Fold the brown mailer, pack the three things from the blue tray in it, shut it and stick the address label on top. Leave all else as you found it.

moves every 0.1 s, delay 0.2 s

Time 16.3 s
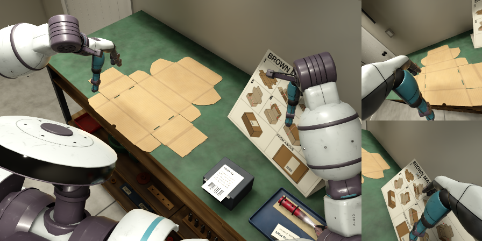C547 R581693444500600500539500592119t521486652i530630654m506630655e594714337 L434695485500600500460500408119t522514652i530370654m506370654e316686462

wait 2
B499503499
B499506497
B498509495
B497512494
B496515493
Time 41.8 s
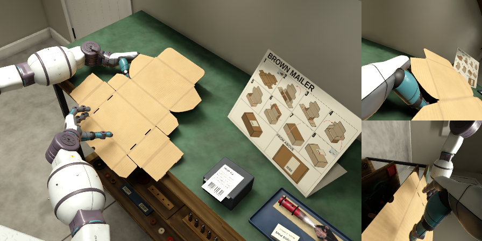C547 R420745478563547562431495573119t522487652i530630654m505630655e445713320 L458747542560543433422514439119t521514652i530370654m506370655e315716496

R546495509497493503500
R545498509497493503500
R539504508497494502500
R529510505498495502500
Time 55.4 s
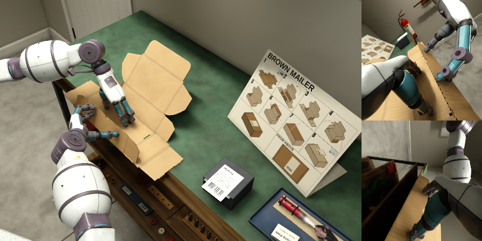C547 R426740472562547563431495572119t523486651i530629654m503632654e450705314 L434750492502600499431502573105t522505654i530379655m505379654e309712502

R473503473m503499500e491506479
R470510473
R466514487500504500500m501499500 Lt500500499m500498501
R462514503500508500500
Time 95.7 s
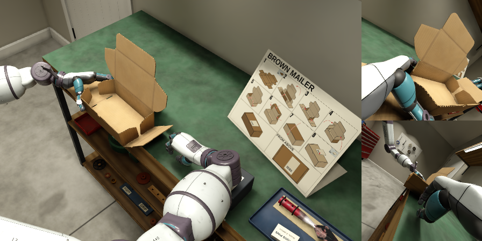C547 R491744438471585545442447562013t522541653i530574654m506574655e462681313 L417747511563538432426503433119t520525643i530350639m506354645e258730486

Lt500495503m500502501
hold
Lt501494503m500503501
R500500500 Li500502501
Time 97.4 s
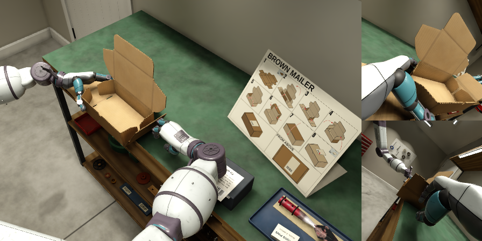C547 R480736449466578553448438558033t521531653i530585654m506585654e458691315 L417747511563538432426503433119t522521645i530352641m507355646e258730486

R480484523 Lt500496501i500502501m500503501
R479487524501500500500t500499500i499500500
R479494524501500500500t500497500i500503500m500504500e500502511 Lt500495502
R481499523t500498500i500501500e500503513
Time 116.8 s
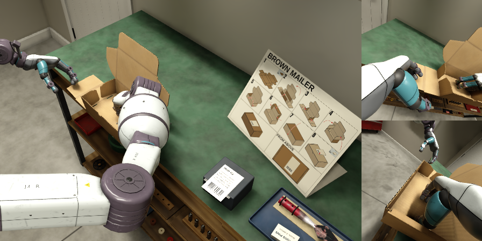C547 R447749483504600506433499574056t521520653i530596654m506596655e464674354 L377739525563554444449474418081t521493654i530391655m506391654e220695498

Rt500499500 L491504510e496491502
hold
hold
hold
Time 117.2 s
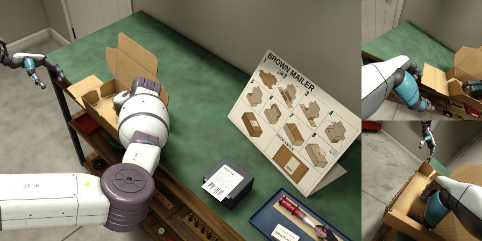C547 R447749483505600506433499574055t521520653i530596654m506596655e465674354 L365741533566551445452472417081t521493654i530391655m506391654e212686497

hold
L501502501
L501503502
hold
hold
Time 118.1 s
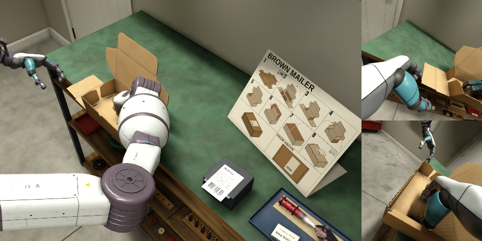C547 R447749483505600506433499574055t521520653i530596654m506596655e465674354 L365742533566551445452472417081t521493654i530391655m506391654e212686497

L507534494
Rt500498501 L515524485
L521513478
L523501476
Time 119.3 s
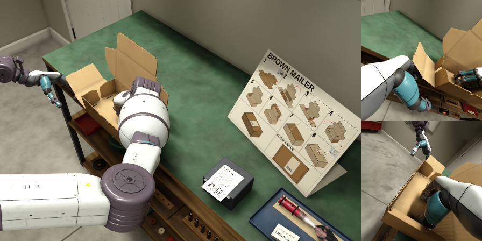C547 R447749483505600506433499574055t521520653i530596655m506596655e465674354 L385747512566551444452471417081t521493654i529391654m506391654e223707492

L516480484i501504500m500502500e512506502
L517483483501502499500t500497499i500507500m500505500e513506502
L517489486503503498500t500493500i500511501m500509500e512507501
Rt500500499i501510500 L511495495507507495500t500491500i500512501m500510500
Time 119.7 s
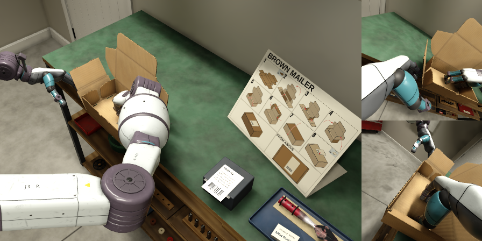C547 R447749483504600506433498574057t521518653i530595655m506596655e465674354 L392738505566551444452472417081t521493654i530391654m506392654e229711492

L504500505511512492500t500490500i501505500m500505500
Rt500500499i501511500 L501502511513514491500t500497500i501505500m500505500
L501501512513513491500t500498500i501504500
L501502511512513491500t500501500i500501500m500501500
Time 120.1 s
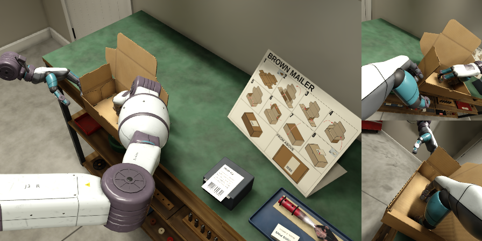C547 R447749484504600506433499574056t521519653i530595655m506596655e465674354 L395736503563553443440487421061t521483653i529401655m506401655e231710494

Rt500499501 L501502511512513491500t500494500i500503500m500501500
L502501513513512491500t501488498i500507499m500504499
L504500512513512491500t501485498i500510499m500506499e509514495
L505500512513513491500t500502500i500498500m500499500e514525488
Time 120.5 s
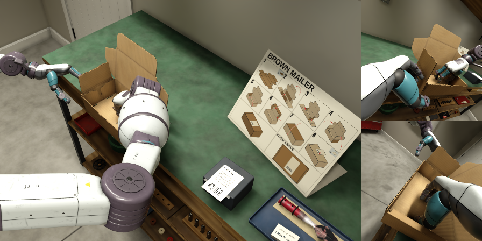C547 R447749483505600506433499574056t521520653i530596655m506596655e465674354 L395736508559556442426510434055t521480653i530405655m506404654e231702500

L505500511513514492500i500493501m500497501e517528486
L505500512513513492500i500491501e520526488
L505501511513513491500i501494500e522524490
L506500512513513491500i501496500
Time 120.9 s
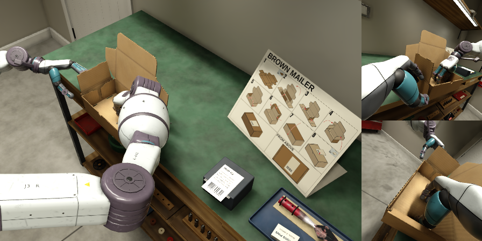C547 R447749483505600506433499574056t521520653i530597655m506596655e464673354 L397735513555561443417531453052t521478653i529406655m506405654e237710497

L507498512513513492500
L508497512513513492500i500499500
L508497511513513492500
L508497511513513492500i500501500
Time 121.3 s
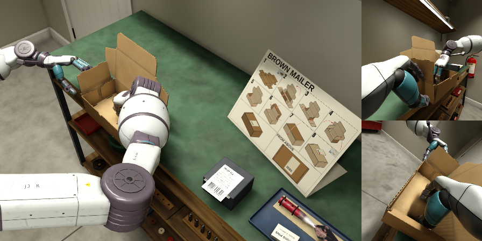C547 R447749483505600506433499574056t521520653i530597655m506596655e465673354 L399735517553565445416550477056t521480653i530402655m506404655e246719493

L508497512513513492500
L508496512513513492500
L508496511513513492500
Ri500509501 L509495511513513492500i500500501
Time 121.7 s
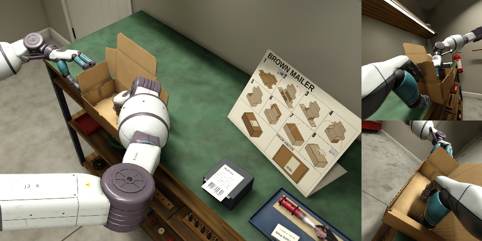C547 R447749483505600506433499574056t521520653i530596655m506596655e465673354 L401733522552568448422562504055t521480653i530404654m506404655e259722494

Rt500500499 L509494510513513492500
L509494510513513492500
L509494510513513493500
Rt500499500 L510494510514513493500
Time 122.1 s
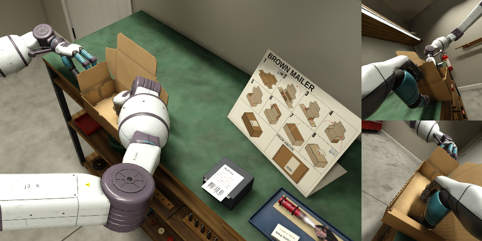C547 R447749483504600506433499574055t521520653i530596655m506596655e465673354 L405730526552571453434569531055t521480653i530404655m506404655e271721498

L509494509513512493500i500500499e524486512
L506497506508508496500e514490508
Le505495504
Rt500498501
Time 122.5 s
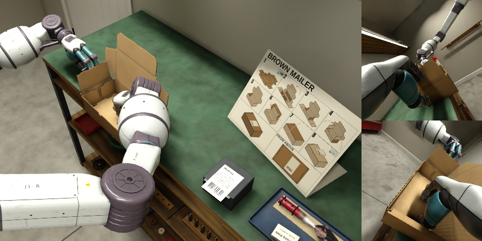C547 R447749483504600506433499574055t521521653i530596655m506596655e464674354 L408727530552574457450567555055t521480653i530404655m506404655e283716502

hold
Ri501510500 L502502499
Ri501510500 L508501493
Rt500498500 L515501487t500501500i500499500m500499499
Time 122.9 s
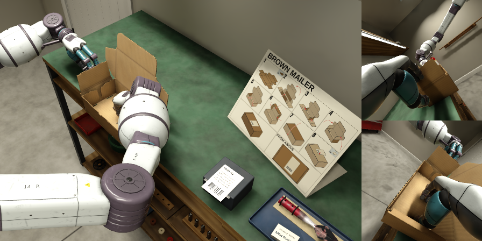C547 R447749483504600506433499574056t521520653i530596655m506596655e465674354 L408727530552574457451567556055t521480653i530404654m506404655e284715503

L519502484m500498499
L519504483
L518508483m500499500
Ri501508501 L516512484m500500501
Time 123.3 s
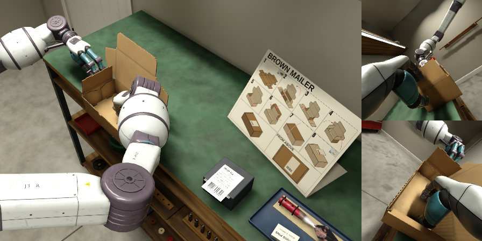C547 R447749483505600505433499574056t521520653i530597654m506596655e465673354 L414727524552574457451567556056t521480653i530405654m506403654e286716502

L515517486i500496501
Rt500498500 L512520488e505506494
L508514493i500497501
L503506499
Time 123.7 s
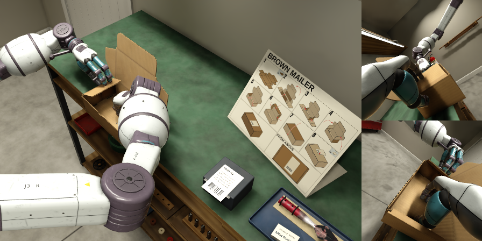C547 R447749483505600506433499574056t521520653i530597654m506596655e465673354 L420732517552574457451567556057t521480653i530403655m506403655e290719499

Ri500507502 Li499500500
hold
hold
L499491504i500503499
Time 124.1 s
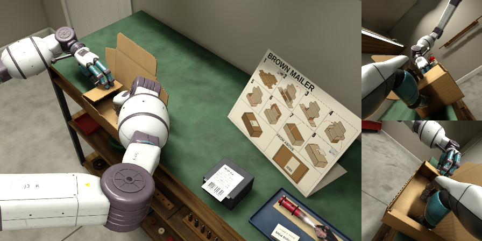C547 R447749483504600506433499574057t521519653i530596655m506596655e464673354 L421734516552574457451567556059t521481653i530401655m506402655e290720498

Ri501508500 L496482508i501507500
L492480512500501500500i501510500
L490487514i500512500
L490501513i500512500
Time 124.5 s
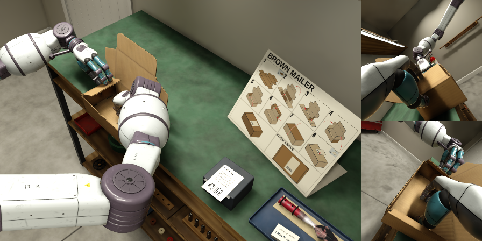C547 R447749483504600506433498574057t521519653i530596655m506596655e465674354 L420729518552574457451567556057t521481653i530406655m506403655e290719499

L493514509t500491499i500504499m500504499
Ri500508500 L500517503t501480497i500508497m500508498
Rt500500499 L506513497t502473495i500512496m500511498
L508511493t502478496i500512497m500510499
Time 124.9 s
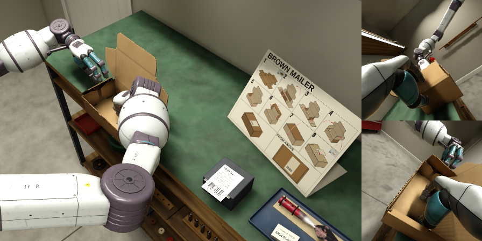C547 R447749483504600506433499574057t521519653i530596655m506596655e464674354 L416730522552574457451567556046t521477653i530417654m506405654e288718501

L508512492501500501500t501486497i500510498m500508499
L508514493503500503500t500492498i500509498m500507499
Ri501508501 L507516494506500505500t500495499i500508499m500506500e498497504
Rt500499501 L507517493510500509500t500500501i500506499e497492507
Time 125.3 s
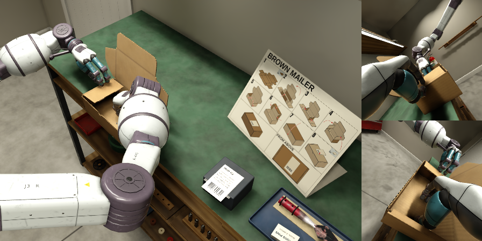C547 R447749483504600506433499574055t521520652i529596654m506596655e464674354 L418733519551575457451566557009t523452648i530428651m506417652e290719499

L507522493512500511500t499505503i500503500m500500501e498492507
L507523494509500508500t499510504i500501500m500497501
Rt500501500 Lt500511503i500500501m500496501
hold
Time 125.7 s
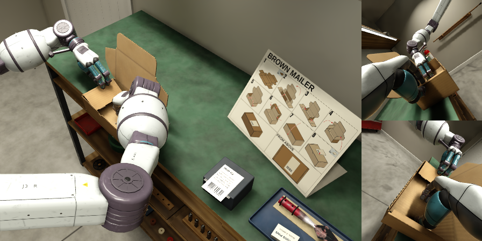C547 R447749483505600506433499574057t521519653i529597654m506596655e464674354 L419735518543585468444553564012t522455650i530423653m506421653e289715502

Lt501501500
Ri501506501 Lt500497500
L502504501503500503500t500495499i500507498m500502500
L504507500509500508500t501494499
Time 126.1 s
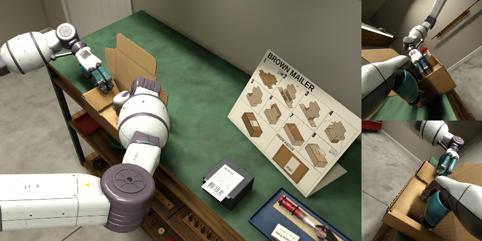C547 R447749483505600506433499574056t521520653i530597654m506596655e465674354 L420739517541586469443550565025t522464652i530420655m506418654e289716502

Ri501505501 L505509500514500513500
L506510500517500515500
L506511499517500514500t500497500
L505511498517500514500i500504500
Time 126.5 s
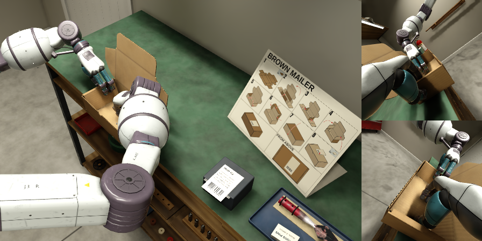C547 R447749483504600506433499574056t521520653i530597655m506596655e465674354 L421742518529594482438532571019t522461652i530423654m506420654e290712505

L503510499514500512500t500493499i499507499m500501500
Ri501505501 L502508502508500508500t501489497i499511497m500503499
Rt500499500 L500507504504500504500t501487496i499513496m500504499
Ri500504500 L498507506502500502500t501487496i500514496
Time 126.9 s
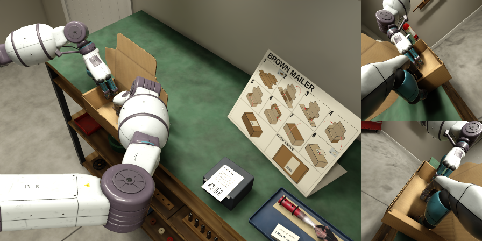C547 R447749483504600506433498574056t521520653i530597655m506596655e464674354 L422744517511599504434504575021t522461652i530421655m506420654e295706509

L498507506502500501500t501486496i500514496
L499507506501500501500i500515496
Lt501486496i500516496m500503499
Ri501503501 Lt501485495i499517495m500504499
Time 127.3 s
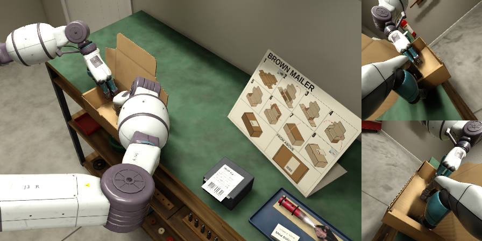C547 R447749483505600506433499574056t521520653i530597654m506596655e464674354 L421744518509599507434501575018t522460652i530421655m506421653e296704510

hold
Ri501502501 Lt500483495i499518495
Lt501483494i500519494
Lt501482494i500520494m500505499
hold
L499507505500500500500
L498505506497500498500
Ri501502501 L498503506495500496500
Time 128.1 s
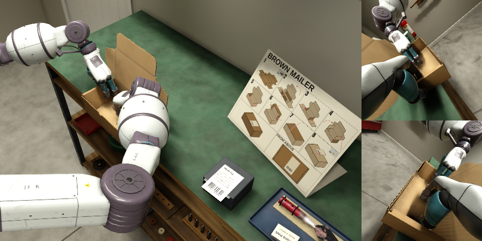C547 R447749483504600506433498574056t521520653i530597655m506596655e464674354 L421744518509599506434501575018t522459652i530421655m506421654e296704510

L498501506494500495500
L499500505494500495500
Ri500502500
L500499504
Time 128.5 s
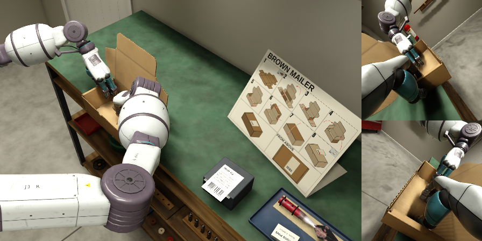C547 R447749484504600506433498574056t521520653i530597655m506596655e464674354 L421744518514599500435510575017t522458652i530421655m505421654e294706509

Ri500502500 Lt501481494i499520493m501506498
L501500502501500501500
L501500501503500503500
L502501501506500505500
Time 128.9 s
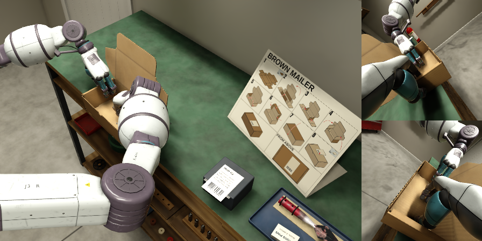C547 R447749484504600506433499574056t521519653i530596655m506596655e464674354 L421744518517599497435513575012t522456651i530425655m506424654e293707508

L502502500507500506500t501483494i500514495m500504499
Rt500500501 L502503500506500505500m500503499
Li500515495
Lt501481493m500503499
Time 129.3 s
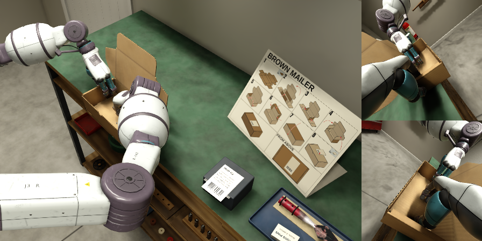C547 R447749484504600506433499574057t521519653i530596654m506596655e464674354 L421745519510599504434504575005t522454651i529430653m506428652e295705510

hold
hold
Ri500501501 L501505501501500501500
Rt500500499 L500508501
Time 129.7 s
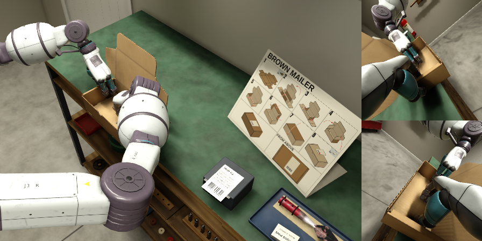C547 R447749484505600505433499574056t521520654i530596654m506596655e464673354 L421745519508599507434500575004t522454651i530430654m506428652e295704510

L500510501
Rt501500499i501501500 L500512501500501501500
L499514500
L499516500t502482494i499516494m500504499
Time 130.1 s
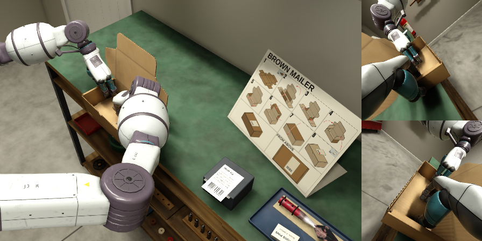C547 R447749483505600506433499574056t521520653i529596655m506596655e464674354 L421745519508599508434499575004t522454651i530430654m506428652e295704510

L500515501500500501500
Rt500500501 L500511501
L500506501e498498502
L500502502499500500500
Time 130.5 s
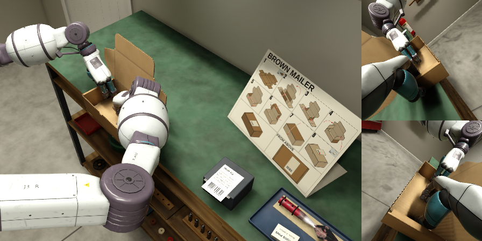C547 R447749484505600506433499574056t521520653i530596654m506596655e464674354 L420746518508599508434499575004t520454651i529430654m506429652e295705510

Ri501500501 L500502502
hold
hold
R501491498
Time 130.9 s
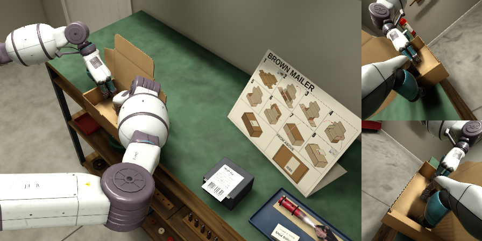C547 R447749484505600505433499574056t522520654i530596654m506596655e465673354 L420746518508599507434500575004t520454652i529430654m506429653e295704510

R501471499
R501453502e507474498 L500502501
R500451500e507473498 L501502501
R502452498499502501500t500500499i499499499e506476495 L510502506
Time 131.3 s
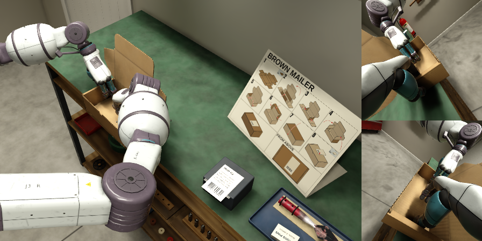C547 R447743483505600505433500574056t522520654i530597655m506596655e466671353 L420746519508599507434500575004t520454652i529430654m506429653e295704510

R508457494500504501500e505479490 L520502512
R522467487500509502500e506483478 L526502515
R534481479500515503500e506488468 L527502515500499500500
R539490474501518504500e504493462 L526502514
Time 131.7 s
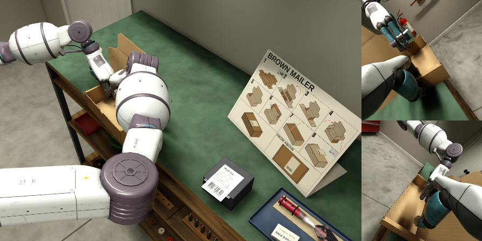C547 R448722482506600505435500576056t522520653i530596655m506596655e468660351 L424746521508599507434500575004t520454652i529431654m506428653e300703510

R541489473502519503500e503493461 L525502515
R540492473501519503500e501493463 L525502515501499500500
R540494473501519503500e500494465 L523502514t506481493i500513495m500506497
R541491474501520503500e499492467 L515501509
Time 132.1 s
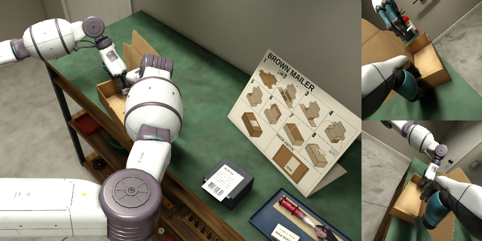C547 R464714472502600505456496590056t522520653i530596654m506596655e470655336 L436746528508599506434500575005t519454652i529432654m506427653e313699509

R538494475501518503500e499494470 L505502503t505486495i500510496m500505498
R523496484501511501500 Lt501495499i500504499m500501500
R507498495500504500500 Lt499500500i499500500m500499500
Lt500501500i500499500m500499500
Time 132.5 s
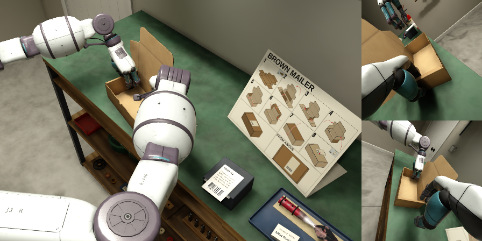C547 R481711461499600507483493598056t522520653i530596654m506596655e470652322 L442746532507599507433500574005t519454652i529431654m506427653e321696508

Lm500499500
Lt500501499i500499499m500499500
Lt500503500i500497500m500496500
Lt501508501i500490500m500492501
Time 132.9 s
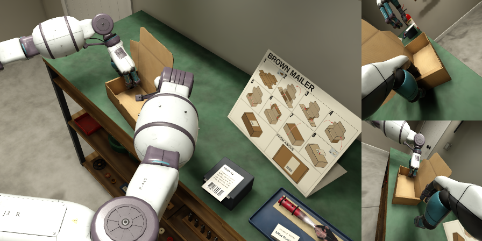C547 R483710460499600507487493599056t522520653i530596654m506596655e470652320 L442746532508599507433500574008t518456652i529430654m506426653e321696508

Lt502511501i500487500m500491501
Lt502508501i501490500
Lm500498500
Lt501501501
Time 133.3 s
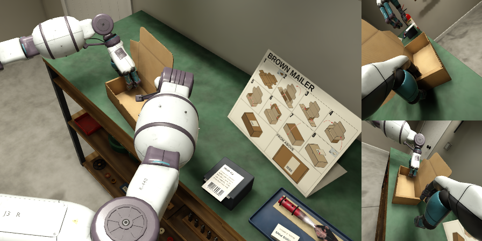C547 R483710460499600507487493599056t522520653i530596654m506596655e470652320 L442746532508599507433500574023t519463653i529421654m506418654e321696508

hold
Lt501500500
R500501500
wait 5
R500500499 L500500499
hold
hold
